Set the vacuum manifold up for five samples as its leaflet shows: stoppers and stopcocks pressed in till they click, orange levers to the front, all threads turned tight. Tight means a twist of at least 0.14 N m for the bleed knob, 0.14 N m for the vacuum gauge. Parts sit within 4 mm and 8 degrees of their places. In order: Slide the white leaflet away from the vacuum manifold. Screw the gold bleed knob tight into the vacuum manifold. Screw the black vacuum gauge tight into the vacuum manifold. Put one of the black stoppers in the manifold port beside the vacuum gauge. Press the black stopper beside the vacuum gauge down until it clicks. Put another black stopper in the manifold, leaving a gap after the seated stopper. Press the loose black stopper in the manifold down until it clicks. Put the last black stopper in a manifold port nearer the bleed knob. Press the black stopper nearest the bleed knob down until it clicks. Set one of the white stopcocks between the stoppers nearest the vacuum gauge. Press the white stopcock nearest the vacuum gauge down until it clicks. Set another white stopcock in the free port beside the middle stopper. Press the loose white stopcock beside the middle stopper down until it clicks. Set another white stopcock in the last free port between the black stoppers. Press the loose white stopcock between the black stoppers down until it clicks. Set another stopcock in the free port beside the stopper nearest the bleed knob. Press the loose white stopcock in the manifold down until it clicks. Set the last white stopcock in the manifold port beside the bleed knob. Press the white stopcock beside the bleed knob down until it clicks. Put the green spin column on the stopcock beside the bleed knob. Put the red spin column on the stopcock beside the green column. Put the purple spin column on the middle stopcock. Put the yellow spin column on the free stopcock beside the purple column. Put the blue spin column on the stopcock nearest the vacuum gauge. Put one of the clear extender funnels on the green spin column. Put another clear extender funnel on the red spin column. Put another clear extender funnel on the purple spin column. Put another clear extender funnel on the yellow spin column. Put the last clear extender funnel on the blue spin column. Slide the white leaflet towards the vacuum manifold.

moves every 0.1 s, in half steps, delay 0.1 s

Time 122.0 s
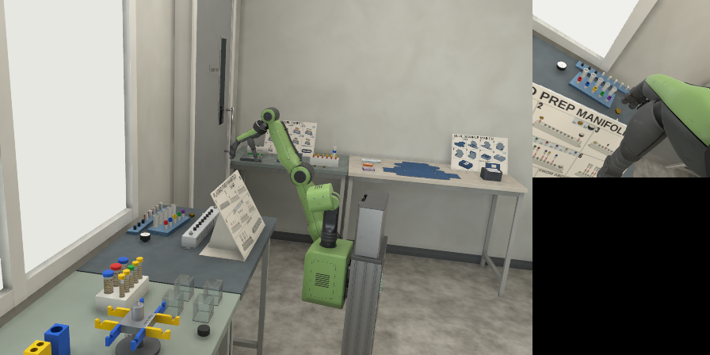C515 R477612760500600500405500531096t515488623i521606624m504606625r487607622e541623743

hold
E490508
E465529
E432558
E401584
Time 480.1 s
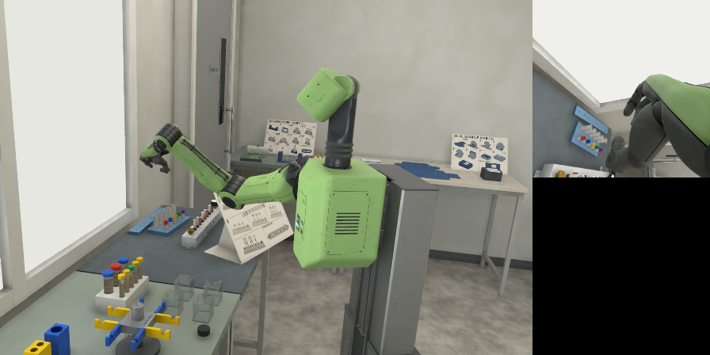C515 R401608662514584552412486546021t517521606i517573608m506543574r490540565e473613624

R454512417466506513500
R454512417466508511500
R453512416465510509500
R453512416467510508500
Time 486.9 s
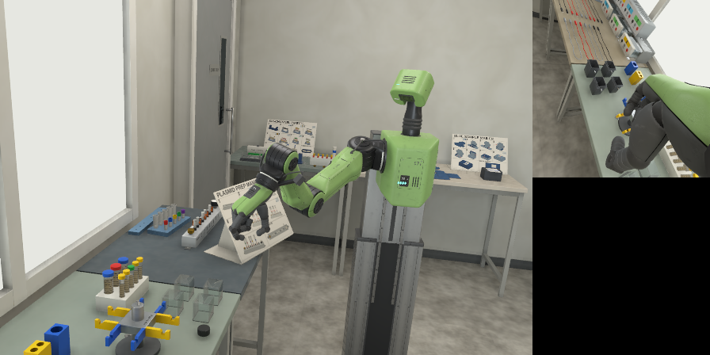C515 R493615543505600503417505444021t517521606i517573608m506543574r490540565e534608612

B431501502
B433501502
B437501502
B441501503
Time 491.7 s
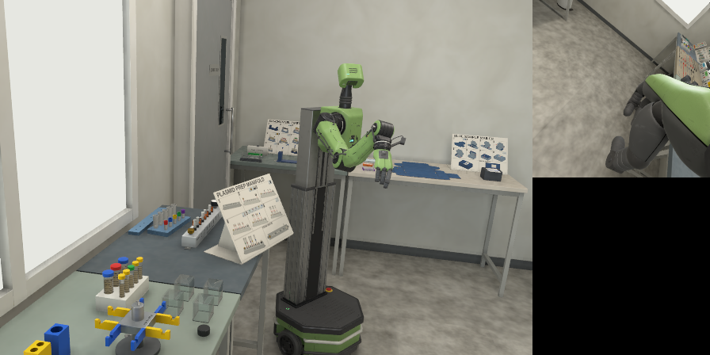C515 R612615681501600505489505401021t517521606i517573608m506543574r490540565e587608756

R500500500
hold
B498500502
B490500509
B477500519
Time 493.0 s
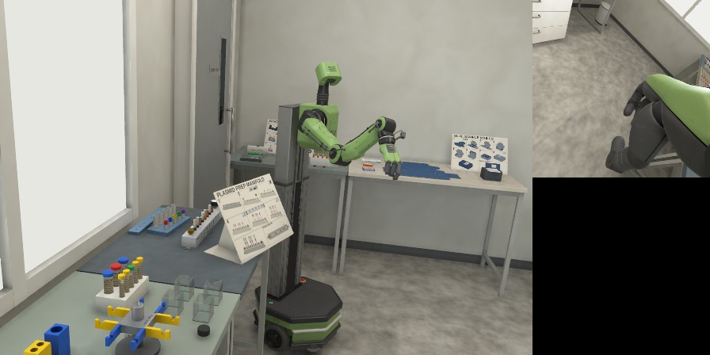C515 R630615721500600505515505401021t517521606i517573608m506543574r490540565e585608789

B451499541
B462500532
R505504496 B473500523
R505504496 B486500514
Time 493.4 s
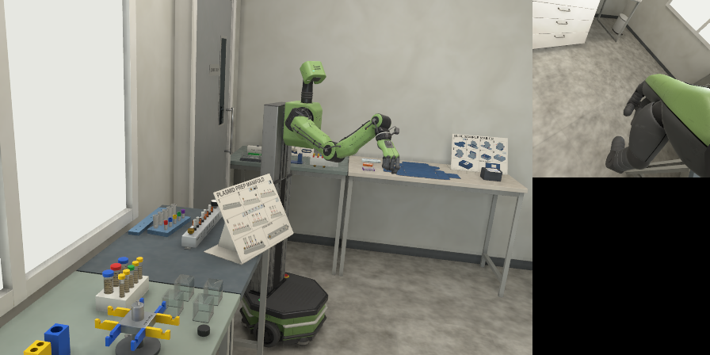C515 R632615740499600505526505404021t517521606i517573608m506543574r490540565e581608801

R502504497 B495500503
B497501492
R502502497 B494501480
B489501468
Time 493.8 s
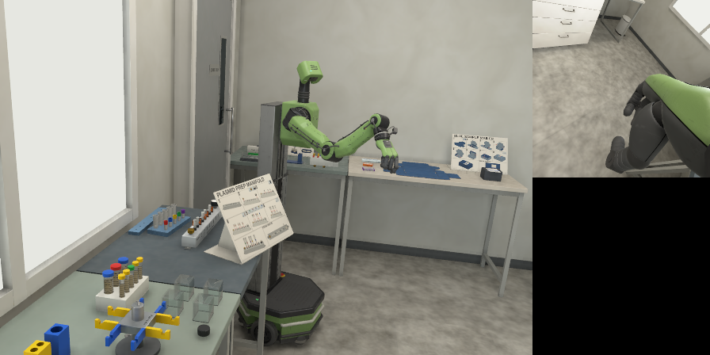C515 R629616740498600505526506404021t517521606i517573608m506543574r490540565e576608801

R493494500 B485501457
R493496501 B482501447
B479502438
R500500500 B476502431
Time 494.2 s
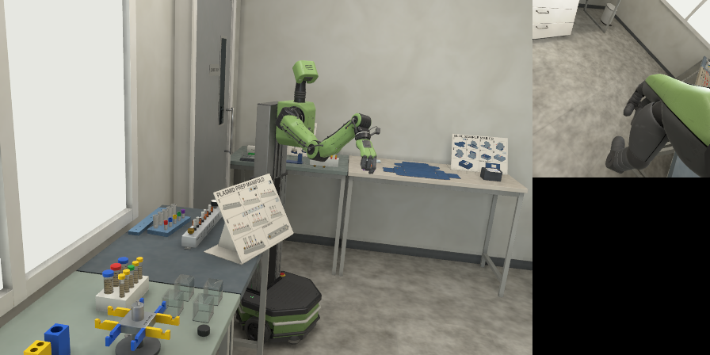C515 R597615733499600505512505401021t517521606i517573608m506543574r490540565e551608800

R497498501 B475502427
B474502423
B473503421
B473503420
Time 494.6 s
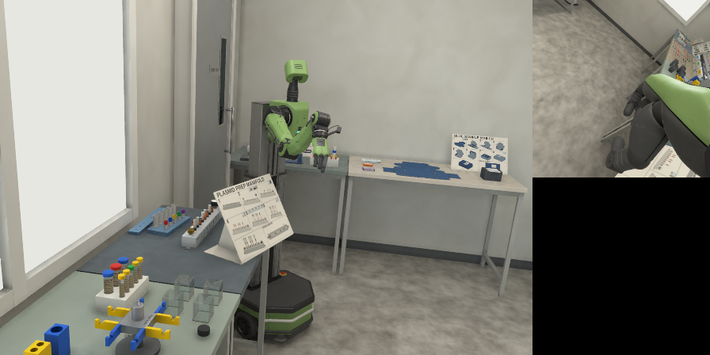C515 R545615729501600505490506401021t517521606i517573608m506543574r490540565e514608806

B474502424
B475502428
B476502431
B478502436
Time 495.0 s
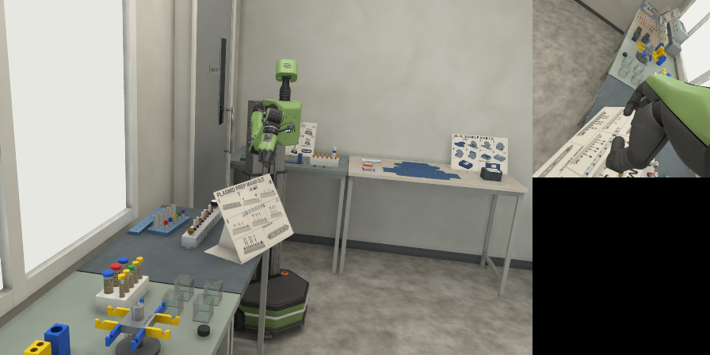C515 R493615738502600505467506406021t517521606i517573608m506543574r490540565e481608820

B481502446
B484501454
B488501464
R506502499 B491501474
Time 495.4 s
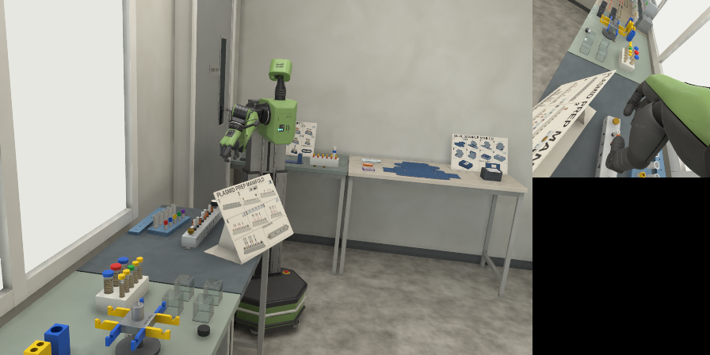C515 R458615752503600505453505412021t517521606i517573608m506543574r490540565e462608832

B495501485
R504502499 B502501491
B515501483
B530500464
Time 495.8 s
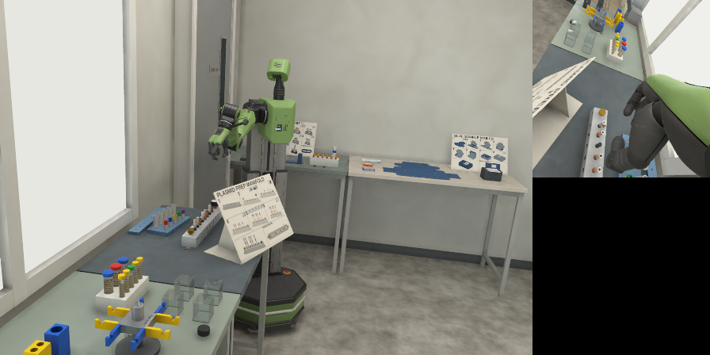C515 R451615755503600504450505414021t517521606i517573608m506543574r490540565e459608833

R500504492 B544498443
R493506492 B552497433
R492504496 B554497434
B549497440
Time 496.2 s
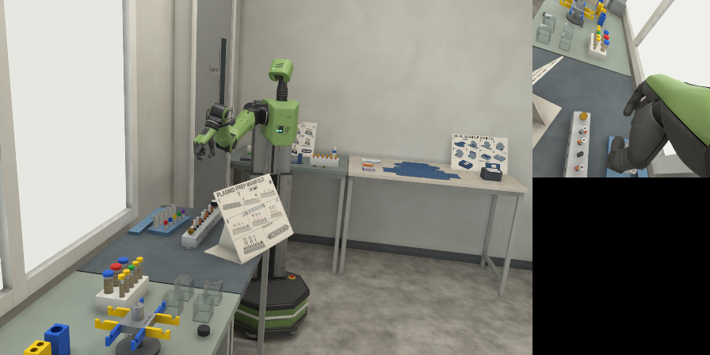C515 R428615747503600504437505422021t517521606i517573608m506543574r490540565e446608824

B537498452
B522499471
R502494508
R504494507
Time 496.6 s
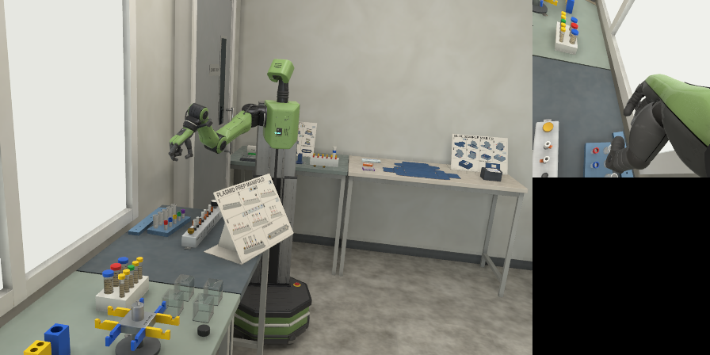C515 R409616745504600504428506431021t517521606i517573608m506543574r490540565e438608820

hold
hold
hold
hold
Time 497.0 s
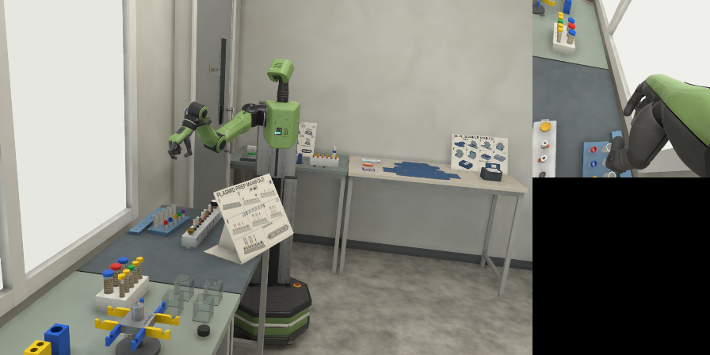C515 R410615746504600504429505430021t517521606i517573608m506543574r490540565e439608820

hold
hold
hold
hold
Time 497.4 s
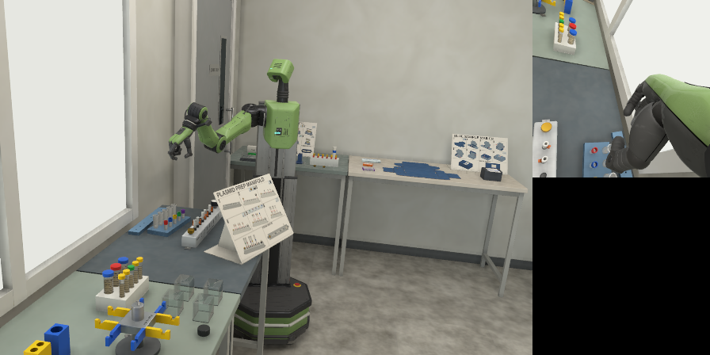C515 R411615746504600504429505430021t517521606i517573608m506543574r490540565e439608820

Rt502501501i500502501m500500501
Rt523514504i499517507m499501515r500500505
Rt543533497i501541507m498524543r499505529
Rt546551484i504560492m497575546r495542553
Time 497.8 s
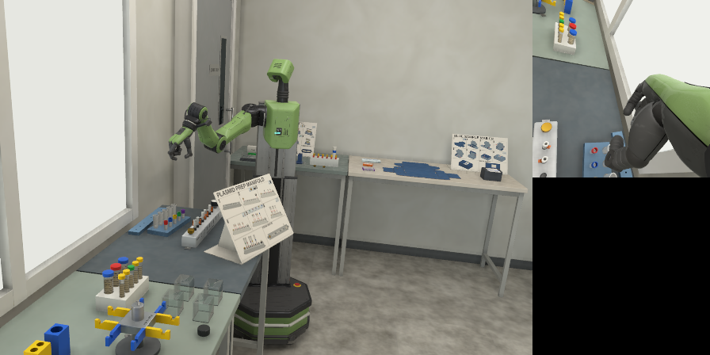C515 R410615745504600504429505430020t530528610i516583613m506543584r490539569e439608820

Rt526560470i509548485m499605511r493595533
Rt499553468i508524487m500584484r494598501
Ri506509492m501540477
Rt489513492i503505495m501505496r500512492
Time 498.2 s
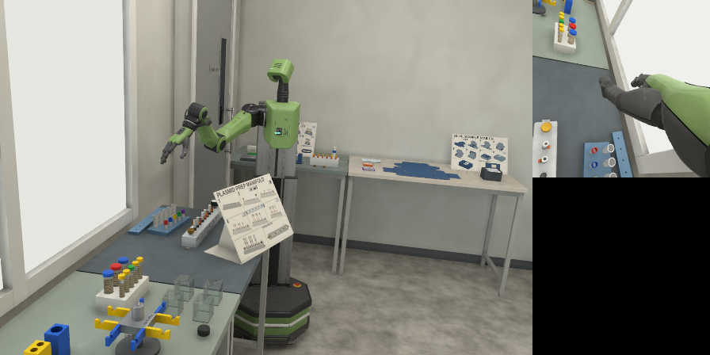C515 R410615745504600504429505430030t564599575i525639602m504650605r483640603e439608820

Rt496498505i503497503m500481513r500494504
Rt493489514i502483514m500425519r503449520
Rt486483517i502476518m501396481r506408494
Rt476481513i501476516m501417446r507411456
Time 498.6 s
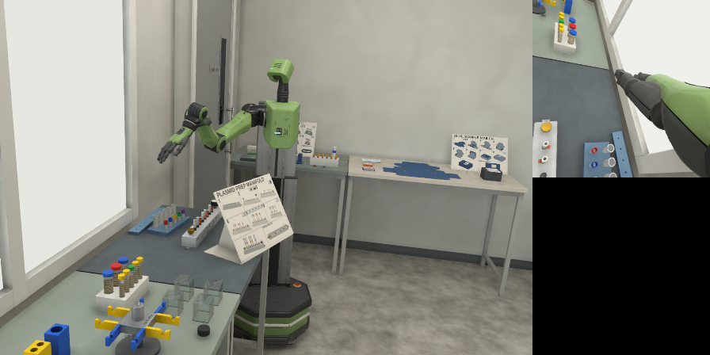C515 R410615746504600504429505430005t555595585i528630609m504600626r485609619e439608820

Rt482488506r503451441
Rt488493503r501489460
Rt497497502i500496501m500500493
Rt499498501m500501495r500500494
